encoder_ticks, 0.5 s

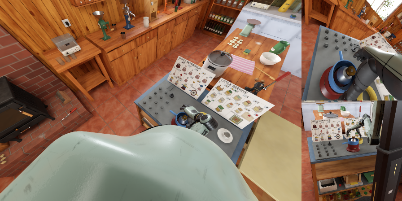R joints 24 1 117 34 -98 -55, 492 -53 177, 1 0 -100, 75 66 0, 115, tips 19 -24 141, 27 136 142, 5 137 143, -16 137 139. Torso joints 784. Base. Camera 89 34 940, 45 26 -85, 50 -87 0
2322,2055,3378,2430,934,1426,115,19,-24,141,27,136,142,5,137,143,-16,137,139,784,0,0,2048

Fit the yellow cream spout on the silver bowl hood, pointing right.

2308,2048,3436,2326,993,1644,115,19,-24,142,27,136,142,5,137,143,-16,137,139,784,0,0,2048
